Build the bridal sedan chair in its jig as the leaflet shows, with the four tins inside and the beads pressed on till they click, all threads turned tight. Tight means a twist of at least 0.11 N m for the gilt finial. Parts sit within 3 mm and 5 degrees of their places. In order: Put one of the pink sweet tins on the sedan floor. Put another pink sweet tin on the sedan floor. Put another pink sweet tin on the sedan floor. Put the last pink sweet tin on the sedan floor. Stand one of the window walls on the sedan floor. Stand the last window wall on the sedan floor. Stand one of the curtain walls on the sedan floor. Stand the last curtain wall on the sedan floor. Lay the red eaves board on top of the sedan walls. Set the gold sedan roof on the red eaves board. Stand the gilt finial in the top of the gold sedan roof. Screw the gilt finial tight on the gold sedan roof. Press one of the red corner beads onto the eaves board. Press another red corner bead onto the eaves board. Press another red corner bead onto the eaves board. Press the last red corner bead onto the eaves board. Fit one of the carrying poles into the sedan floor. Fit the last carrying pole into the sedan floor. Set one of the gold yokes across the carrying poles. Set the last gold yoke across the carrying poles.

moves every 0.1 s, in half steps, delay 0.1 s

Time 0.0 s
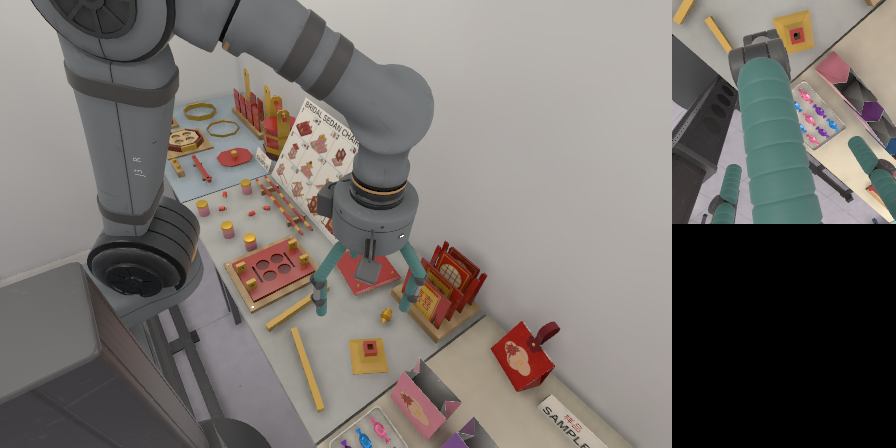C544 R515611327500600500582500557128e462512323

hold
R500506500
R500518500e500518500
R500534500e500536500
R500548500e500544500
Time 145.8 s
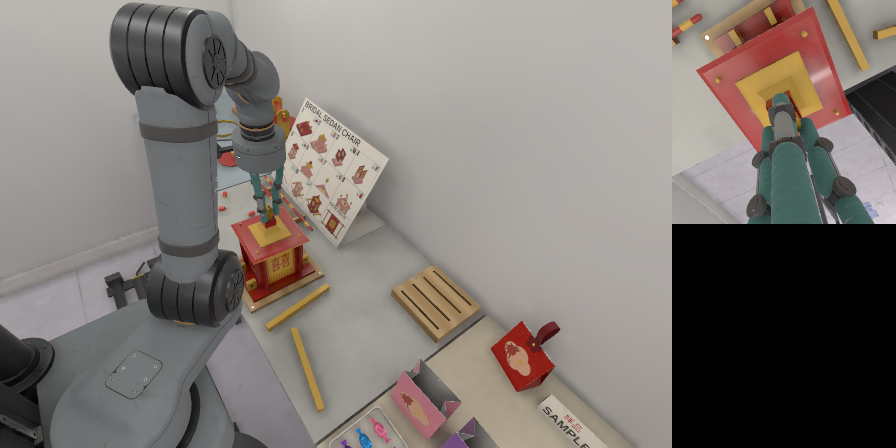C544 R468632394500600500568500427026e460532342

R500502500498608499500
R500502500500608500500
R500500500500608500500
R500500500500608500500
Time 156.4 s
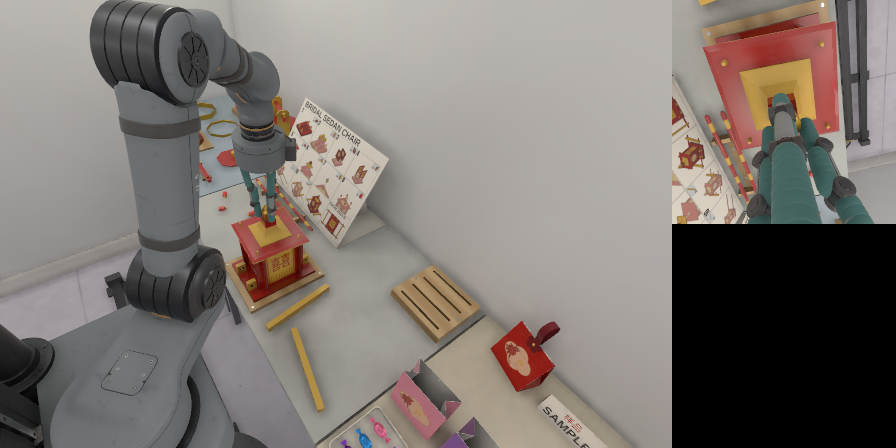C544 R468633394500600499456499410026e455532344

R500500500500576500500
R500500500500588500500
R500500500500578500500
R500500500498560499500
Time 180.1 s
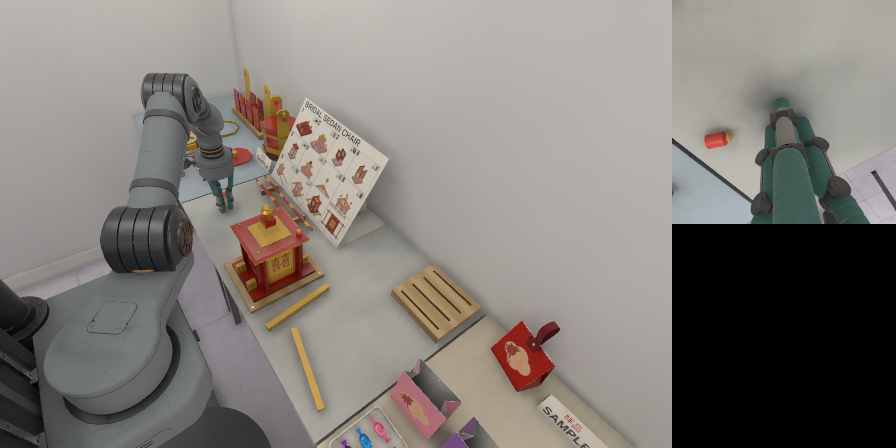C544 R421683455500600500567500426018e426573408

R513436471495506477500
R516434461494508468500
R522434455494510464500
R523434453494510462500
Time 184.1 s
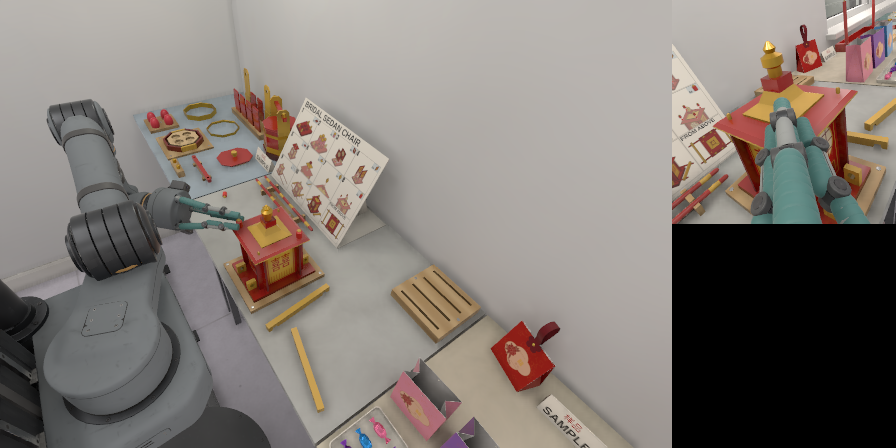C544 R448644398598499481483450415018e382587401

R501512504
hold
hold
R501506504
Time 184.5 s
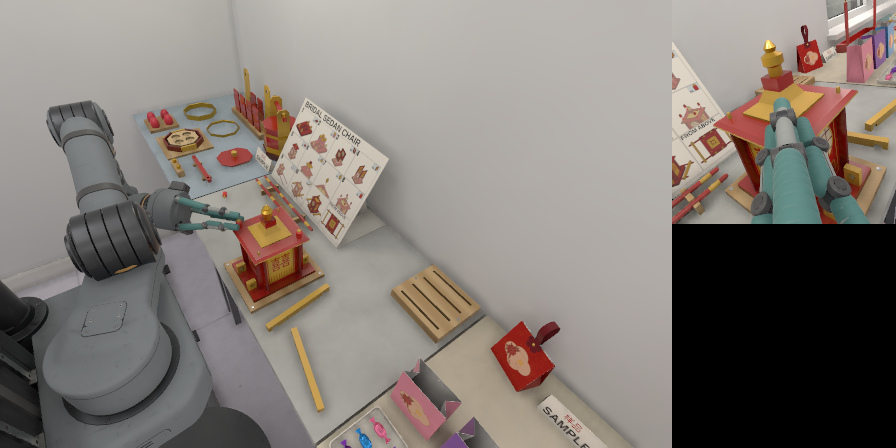C544 R448644398598499482484450415018e382587401

R501504504
R501502504501500503500
R501500503502500501510
hold
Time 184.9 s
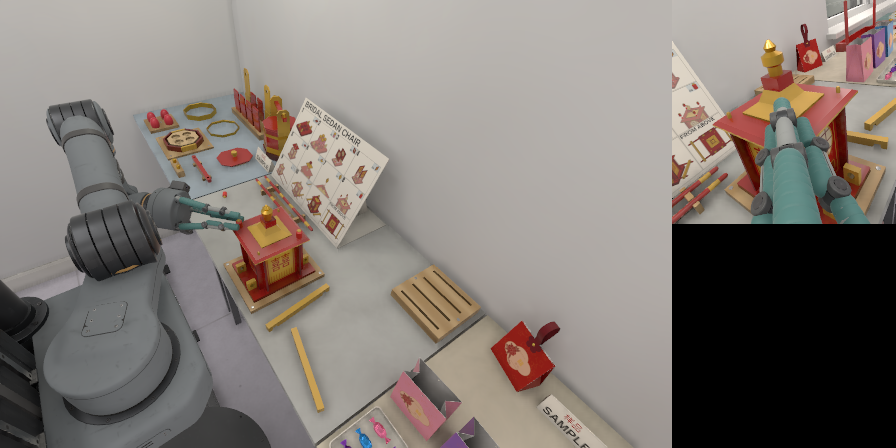C544 R448644398598499482484450415018e382587401

hold
hold
hold
hold
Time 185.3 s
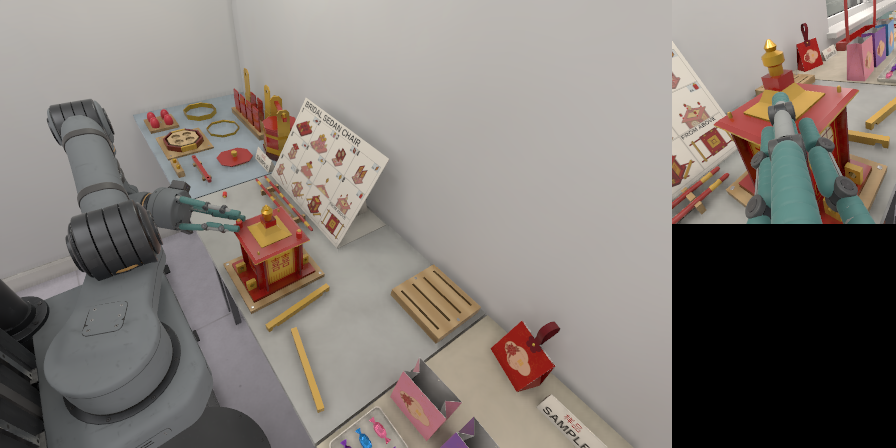C544 R448644398598500482484450415028e382587401

R482490504
R465480509502500501500
R467482516509500505500
R481490525515500512500
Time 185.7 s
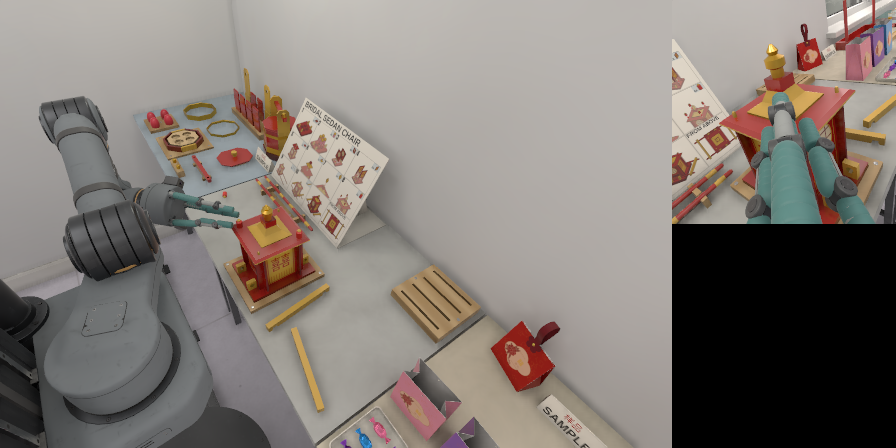C544 R443641400598501482484451414028e380585399

R488496534519500517500
R488498540524502523500
R485498543527502525500
R486498544527504525500
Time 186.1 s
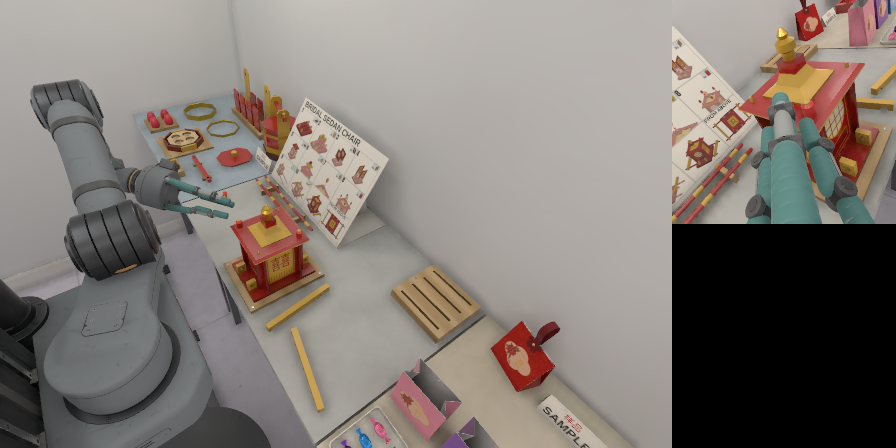C544 R440640407597518482490463407028e383576397

R486500544527504525500
R487500542525506524500
R487500542525508524500
R486500544525508524500
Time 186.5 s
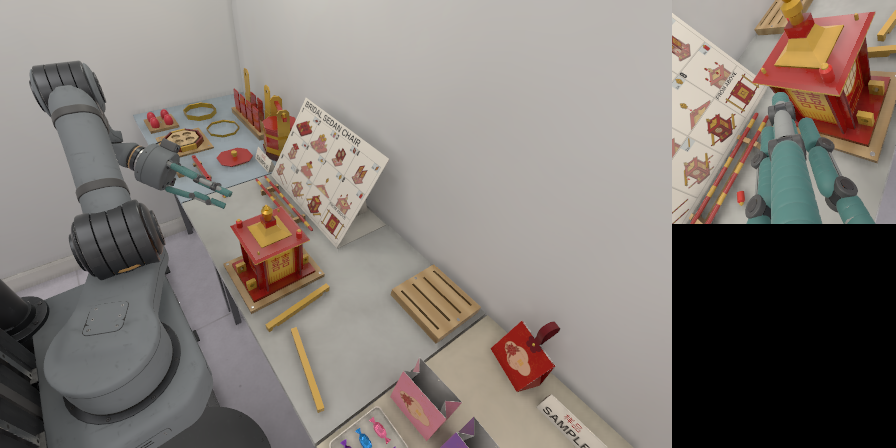C544 R437640416591538484491481402028e388567396

R486502544525508526500
R485502541523508525500
R487502536520508520500
R490502528515506516500
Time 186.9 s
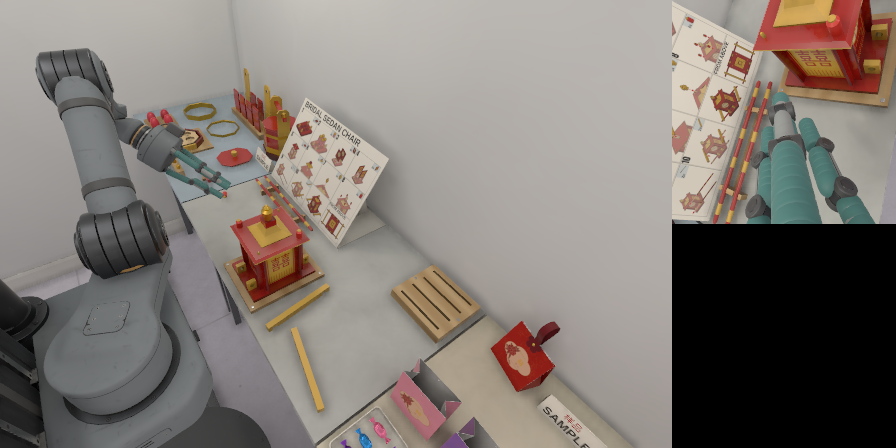C544 R434640426581557487486496401028e394562395

R492502523512506513500
R493502521511506512500
R490506528514508515500
R487510536518512521500
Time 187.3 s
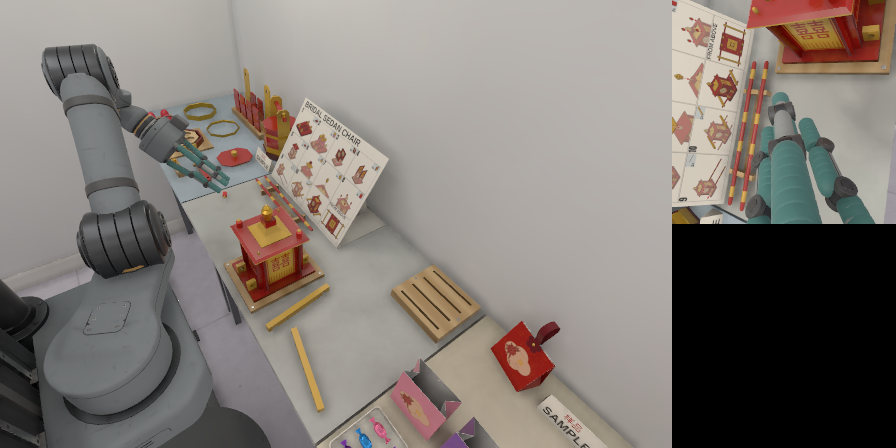C544 R432641431574566488481504402028e398560395

R488516540520514526500
R486522544520514528500
R484526545520516528500e522500510
R482530545520516526500
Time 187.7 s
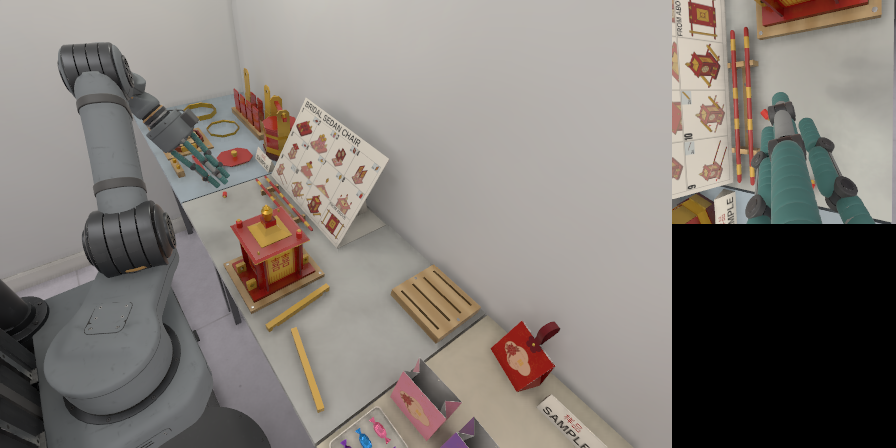C544 R429645440559580492469513406028e403559396

R480534544518516528500
R485538543518516528500
R486544544517518529500
R482548545515520529500
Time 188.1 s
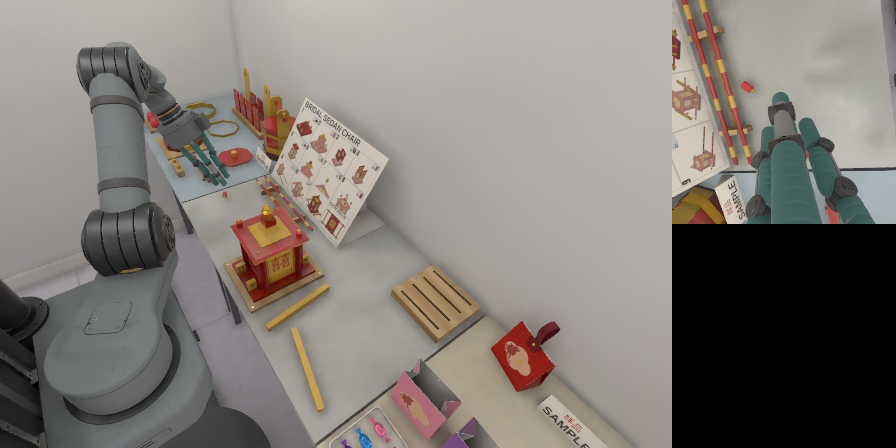C544 R425653449542591496454518413028e408561399

R484550545515520529500
R484552545513518530500
R485554543513518530500
R482554545513520530500
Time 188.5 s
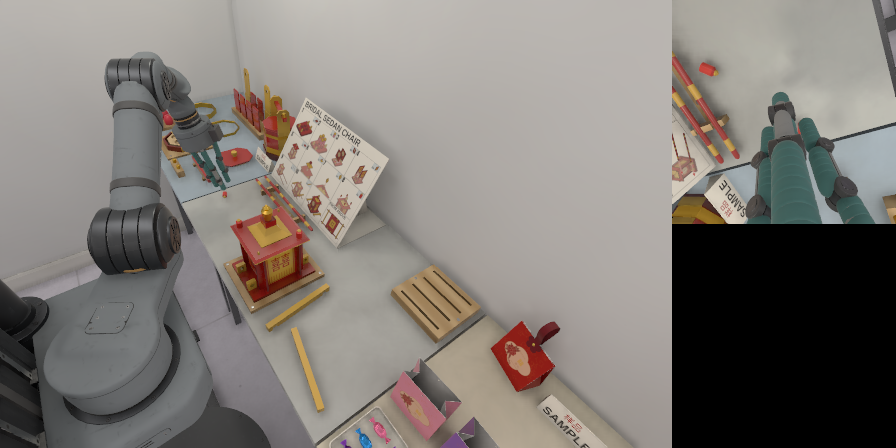C544 R421663458522598501439514422028e415567404

R483552543511520529500
R486548540507518528500
R490544528505512521500
R494540517504506512500
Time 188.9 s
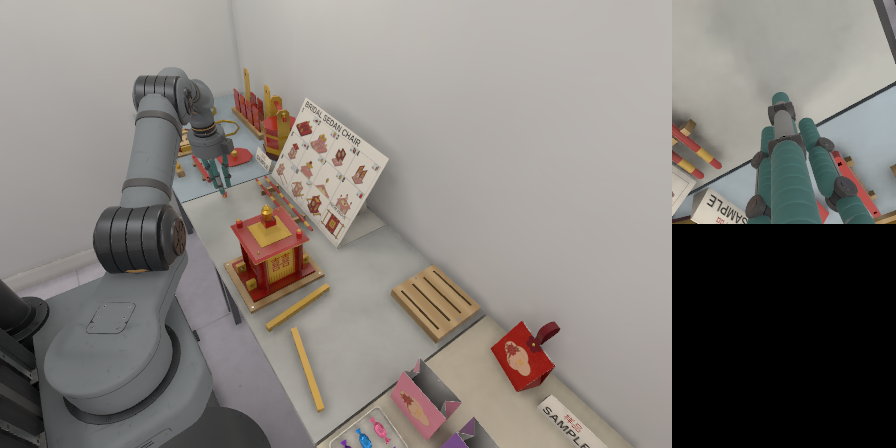C544 R418674467503600505426505433028e421576409

R495524507502502505500
hold
hold
hold
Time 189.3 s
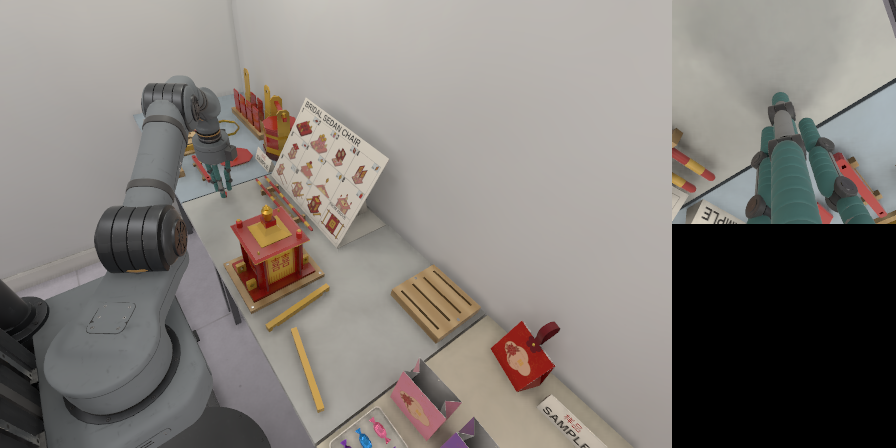C544 R418678469499600506425503434028e423580411

R498516499
R498530499501500503500
R499532502
R502524501
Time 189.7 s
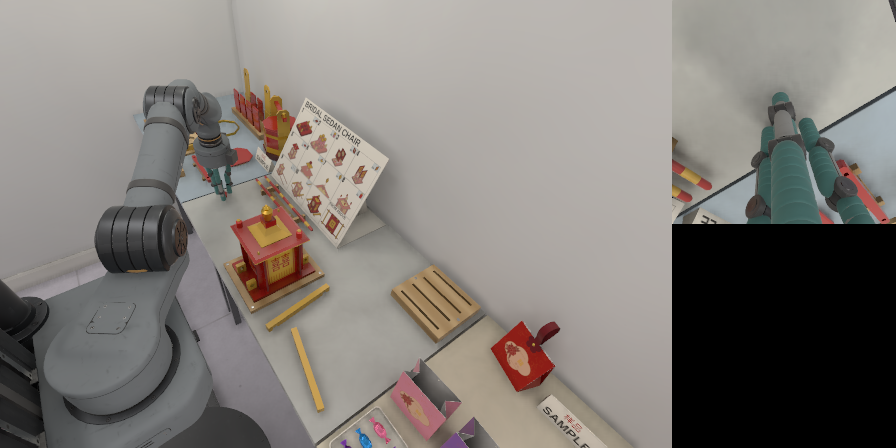C544 R417682468498600507425503434028e424581411

R500512500
R500504500
hold
R500500500500500500481
hold
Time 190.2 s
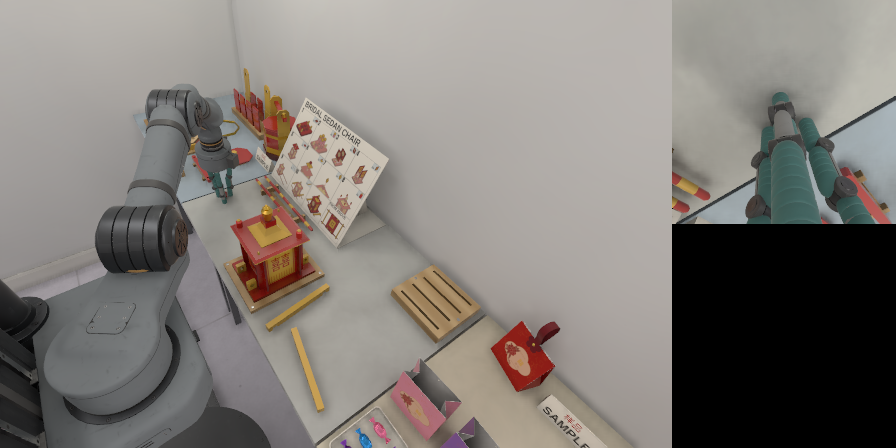C544 R417685469498600507425503434028e424583412

hold
hold
hold
hold
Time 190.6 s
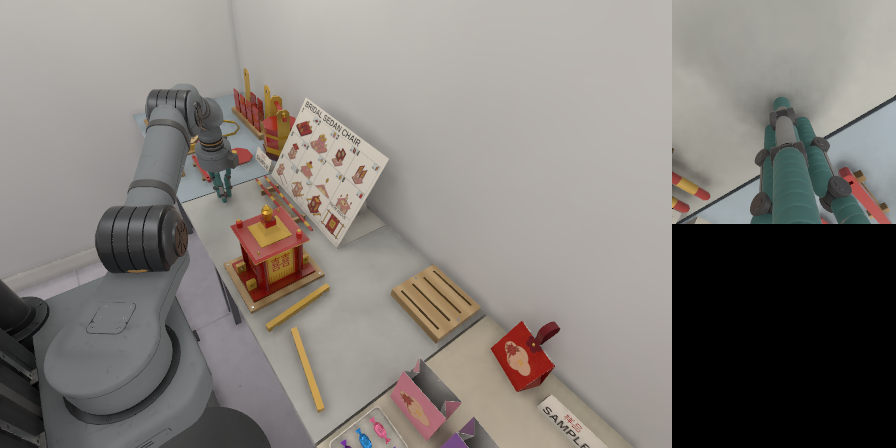C544 R417685469498600507425503434018e424583411

hold
hold
hold
hold
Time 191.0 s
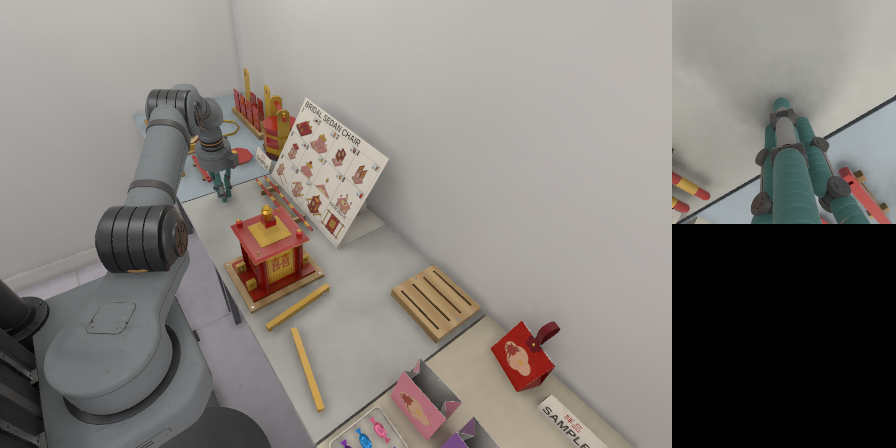C544 R417685469498600507425503434017e424583411

R501478498
R504452495499500497500
R514432484493496489500
R525428471487490483500
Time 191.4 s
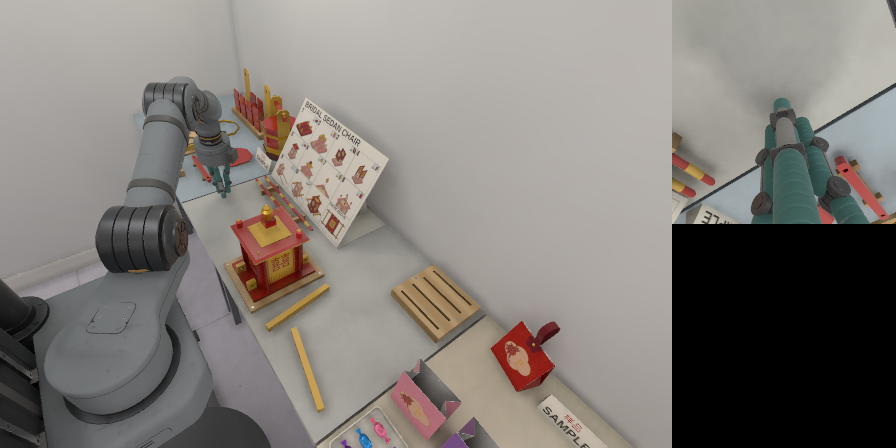C544 R418678468499600506425504434017e424580410

R532426463481486476500
R538428458478484473500
R541434457476484472500
R541442457476484472500
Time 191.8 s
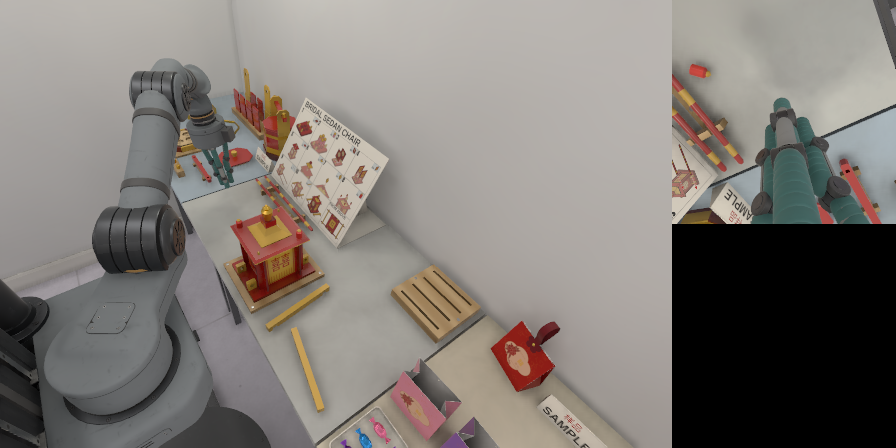C544 R425662460516599495433507426017e421574408

R541450457474484472500
R539456457473484474500
R539462457473484474500
R539468457473486474500
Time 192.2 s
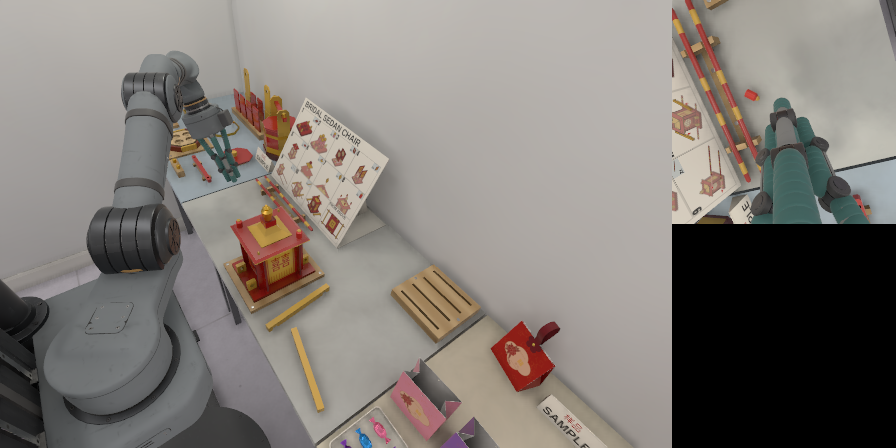C544 R434651452535592481444504417017e417574408

R540476455471486475500
R541482457470486477500
R541486457470486477500
R540488455468488476500
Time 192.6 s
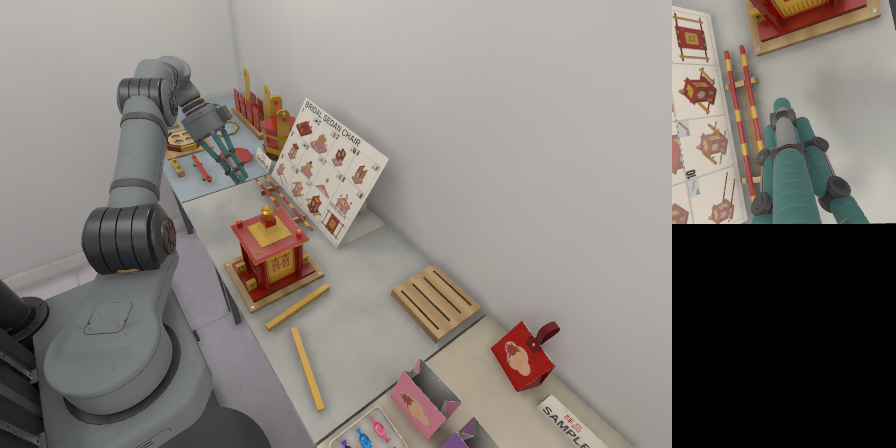C544 R442646443553579469453496412017e414577409

R539488457468488476500
R538488458469490479500
R538488458469490479500
R540488459468492478500
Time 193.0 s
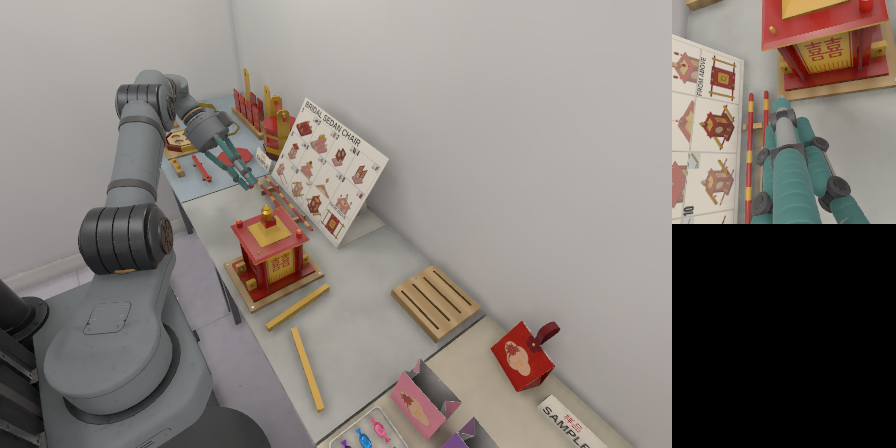C544 R450643434567561458459483410017e412581409

R538488458467492480500
R538488458467492480500
R536486460469494480500
R536486460468496482500
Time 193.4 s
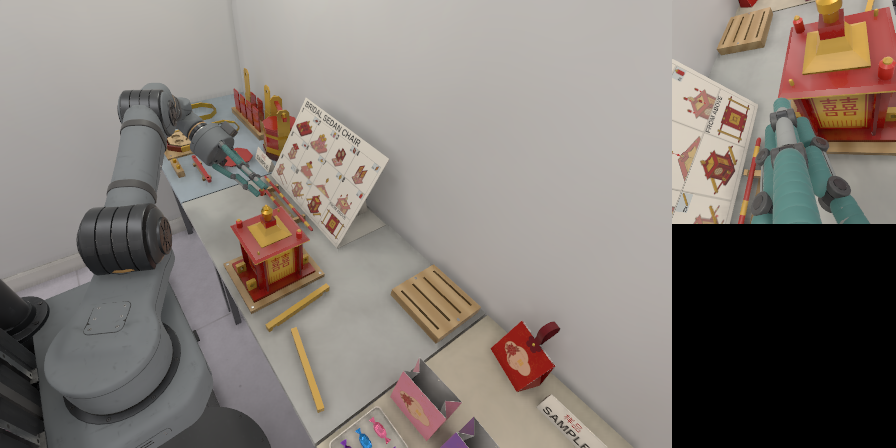C544 R459641425578539451461468413017e411584410

R537486460466496482500
R537486462466496482500
R531488466472498484500
R525494473479500488500
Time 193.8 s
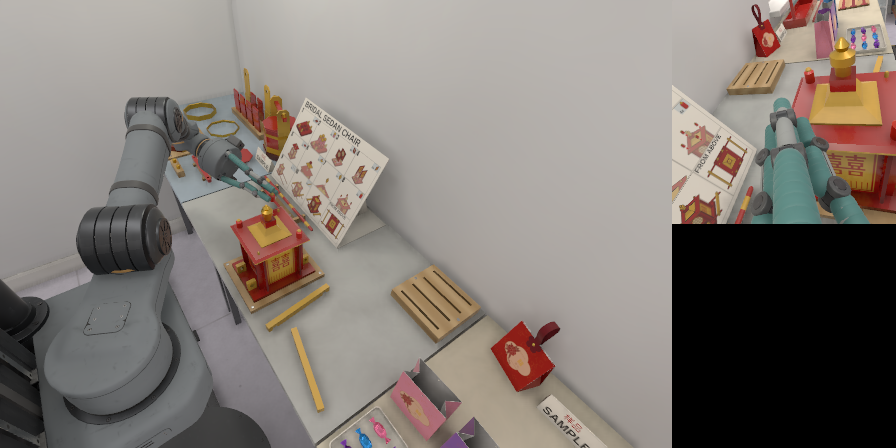C544 R467637417583516447459453422017e412588411

R515510482486500493500
R507522492493500495500
R501518498
hold
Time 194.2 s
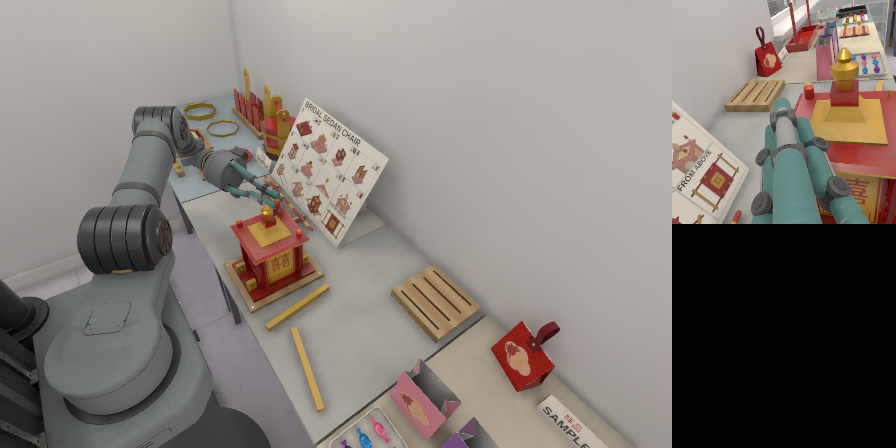C544 R469640414584507446456449426017e414593412

hold
hold
R502504501
R502510501
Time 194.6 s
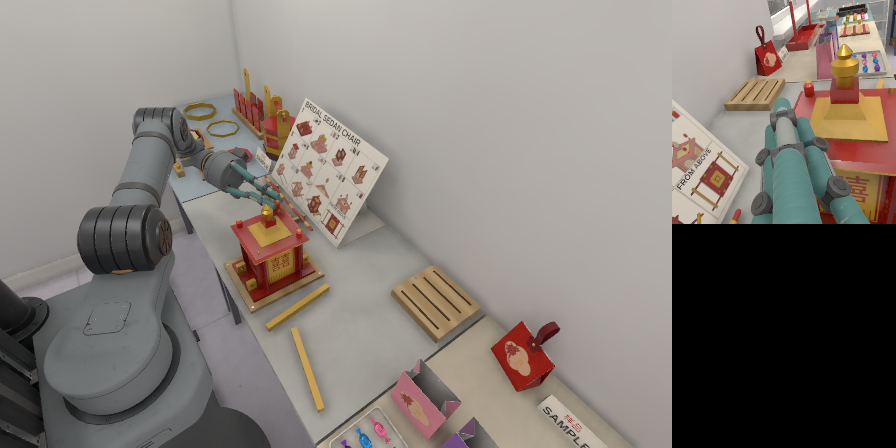C544 R469640414584507446456449426017e414594412

R503512499
R500510500
R500510500
R500510500
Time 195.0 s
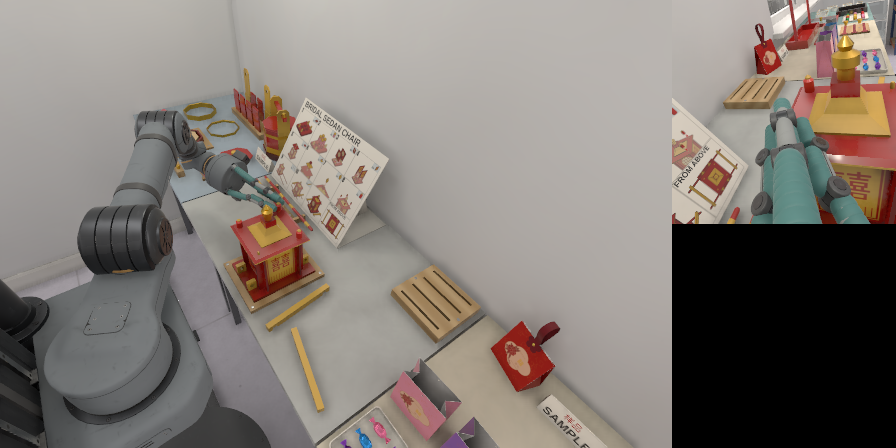C544 R470642414584507446456449426017e414596413

R500506500
hold
R500502500499498502500
hold
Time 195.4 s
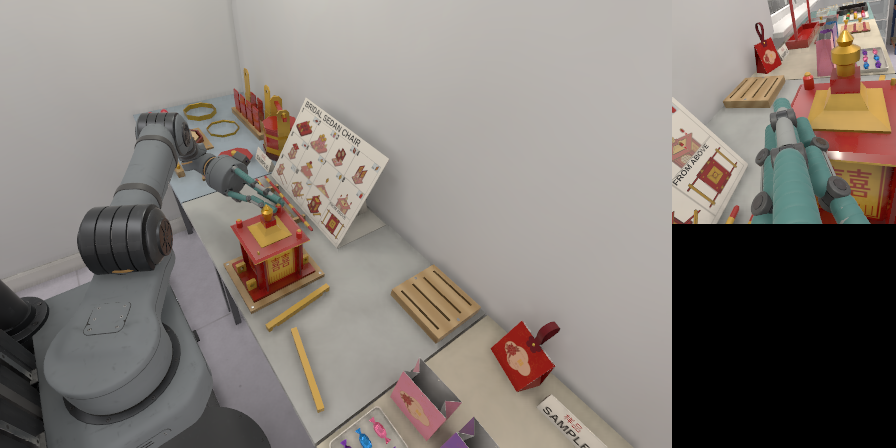C544 R470643414584507446456449426017e414597413

hold
R500504500
R498508499499502502500
R498510499
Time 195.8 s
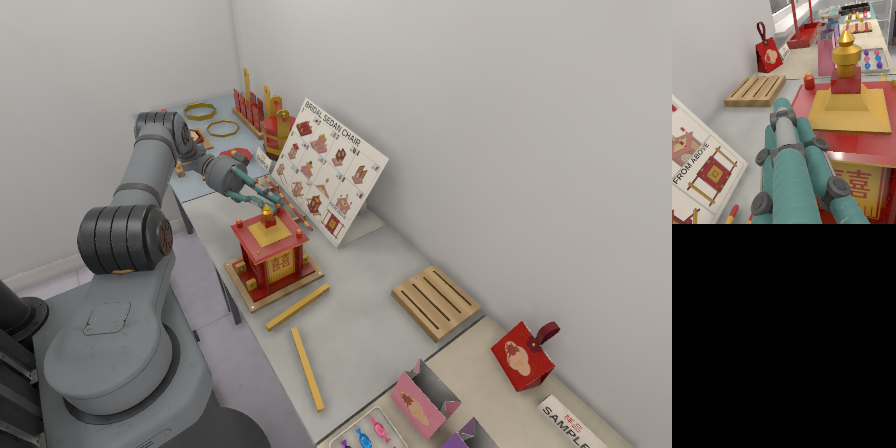C544 R470643414584507446457449426017e414596413

R498510499
hold
R499510497501502504500
hold
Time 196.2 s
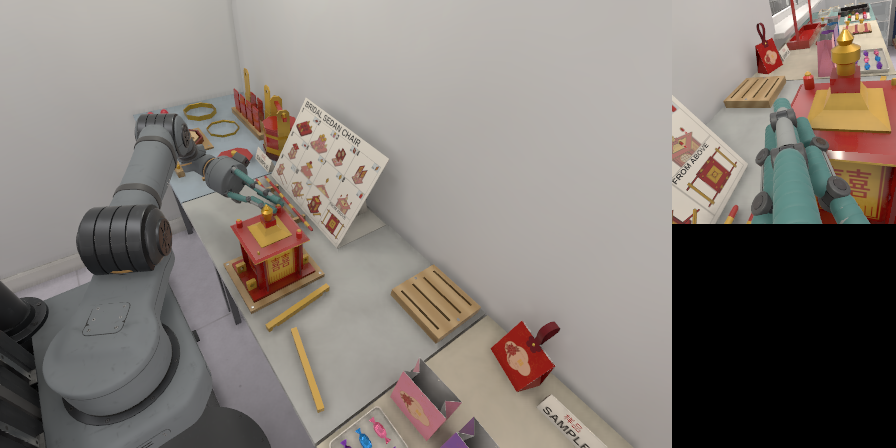C544 R470644414584506446457449426017e414597413

hold
R498506499
R500504500499500502500
R500502500
R500500500500500500510
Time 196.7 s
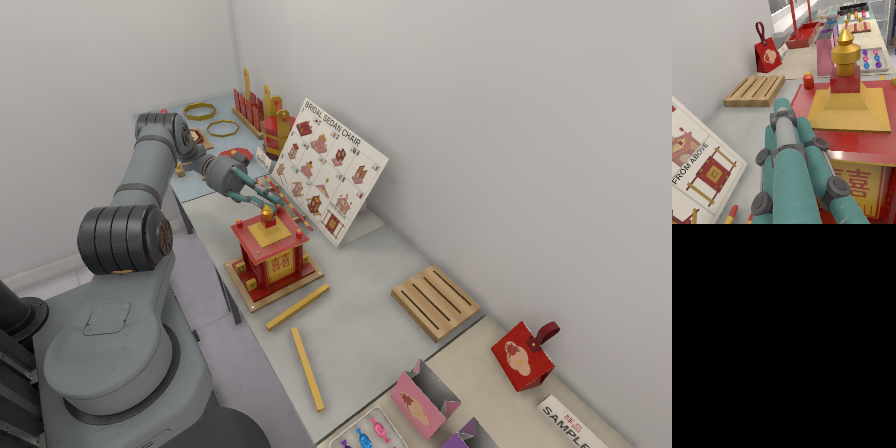C544 R470644414584507446457449426017e414597413

hold
hold
hold
hold
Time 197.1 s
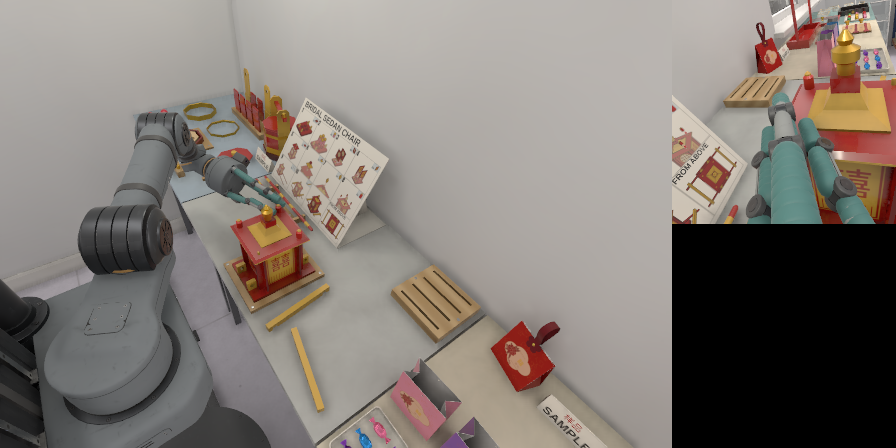C544 R470644414584507446457449426027e414597413

hold
R486484510
R472466518
R476442515
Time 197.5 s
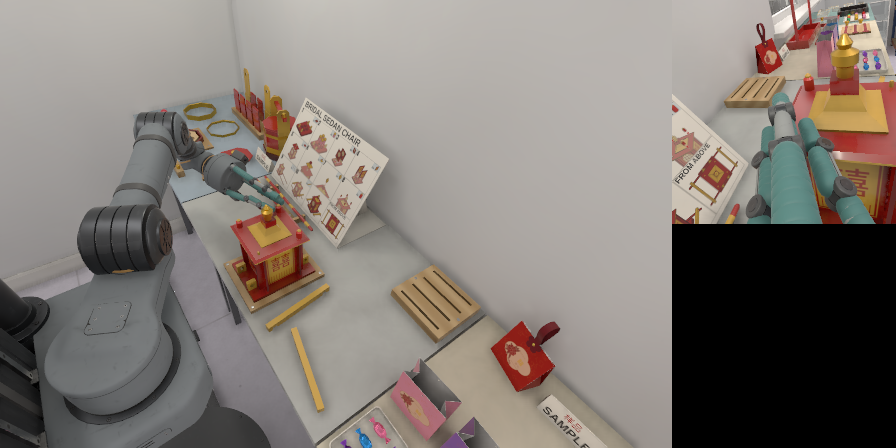C544 R468641415584507446457449426027e413596413

R489424507
R500430500
R501450498
R501474498
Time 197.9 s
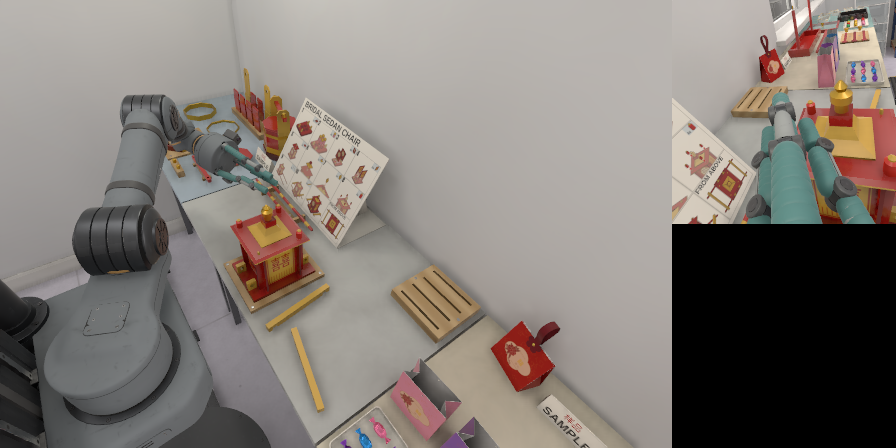C544 R465627417584508446457449425027e411586411

R499492497
hold
R500500500
hold
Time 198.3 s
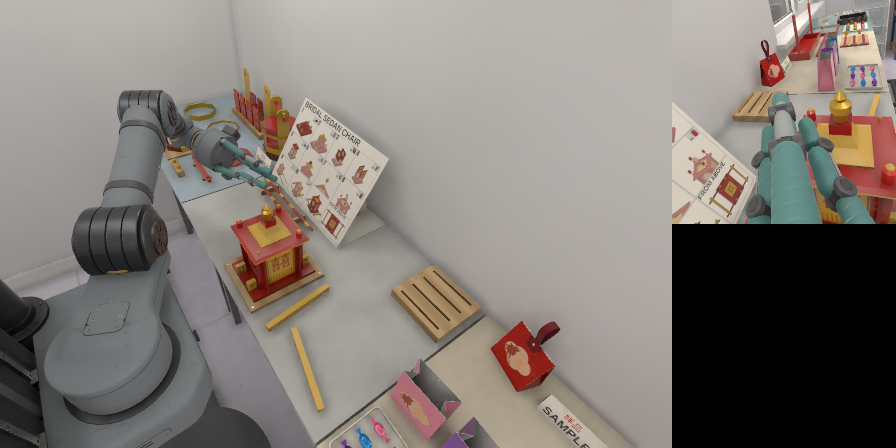C544 R465625417584507446457449426027e411584410

hold
hold
B500505500
B500515500
B501526500
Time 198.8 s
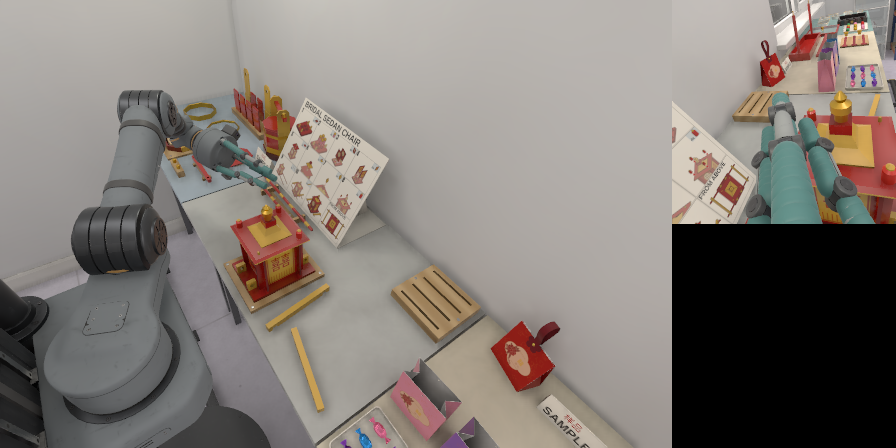C544 R465625417584507446457449426027e410584411

B501536501
B501546501
B502553501
B502559501
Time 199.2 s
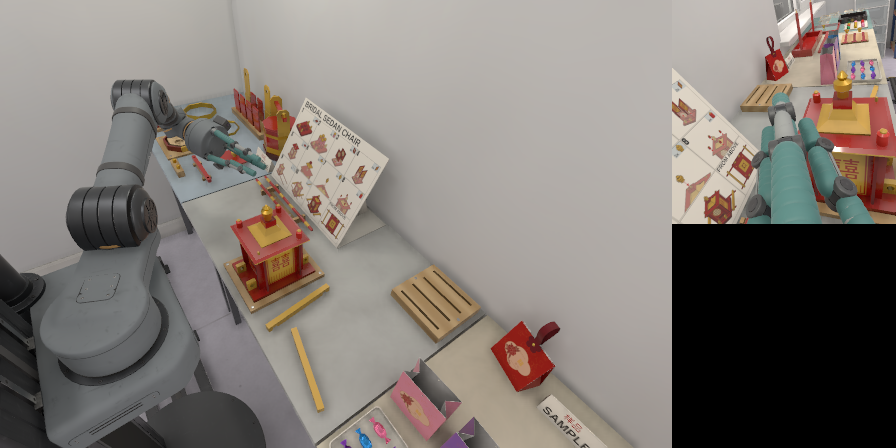C544 R455625431584507446457449426027e402584423

B502564501
B502567500
B502568501
B503567501
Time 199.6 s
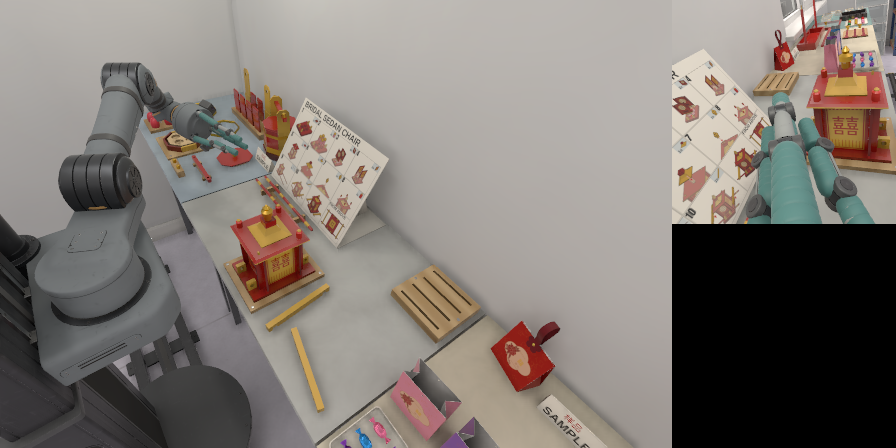C544 R439625455584507447457449426027e386584445

B503565501
B502560501
B502554501
B502547500
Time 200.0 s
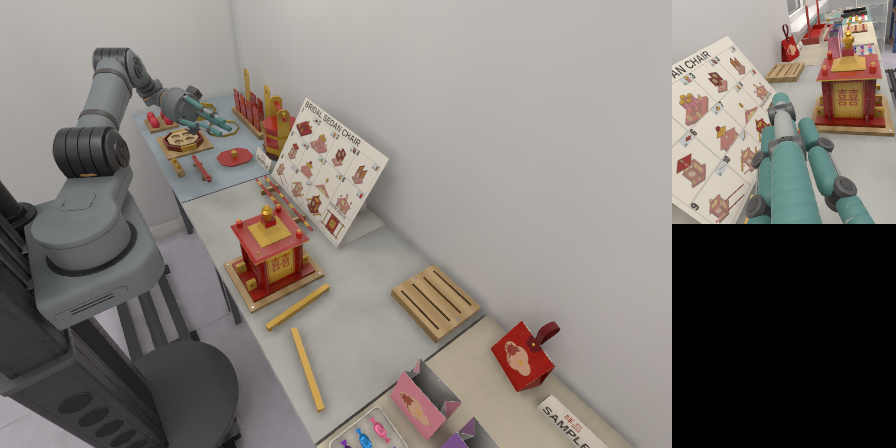C544 R423625478584507447457449426027e370584468

B501539500
B501529500
B501518501
B500508500
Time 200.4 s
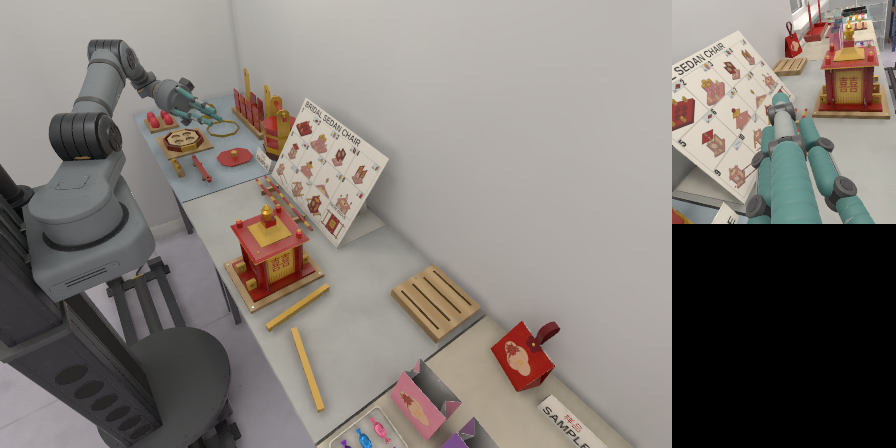C544 R414625490584506447457449426027e360584483

hold
hold
hold
hold
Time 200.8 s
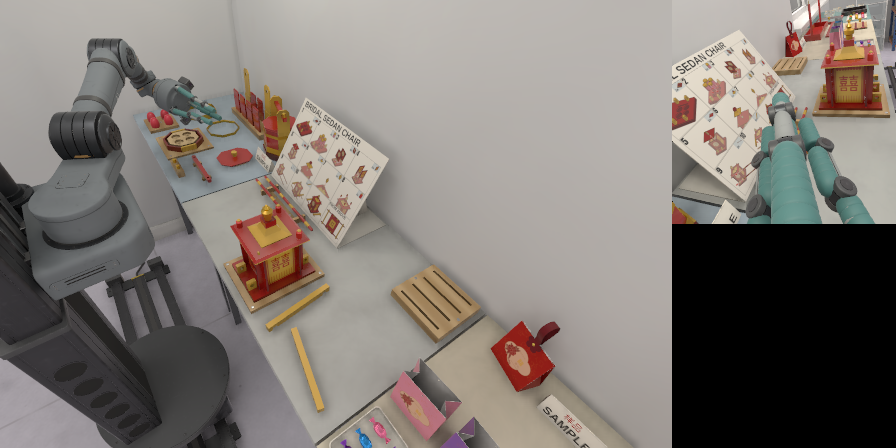C544 R414625491584507447457449426027e359584484

hold
hold
R508508494507500505505
R515518488514500509500
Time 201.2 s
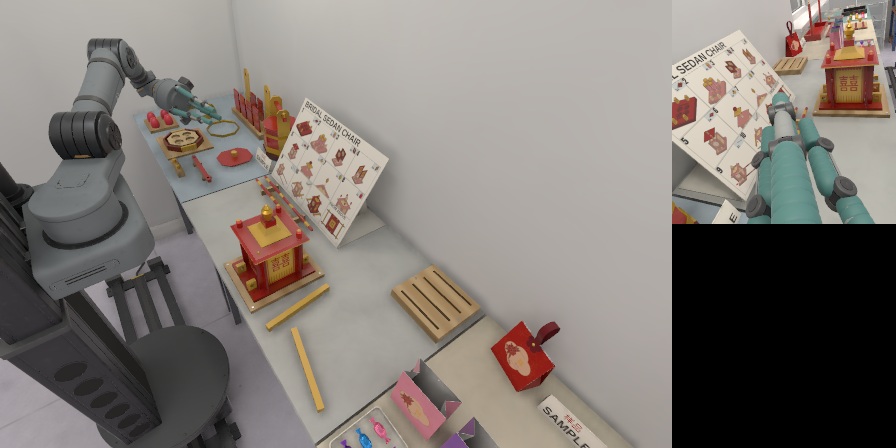C544 R414625491584507447457449425027e359584484

R524528481522502514500
R528536476527504518500
R531540473531504521500
R531542473532504522500
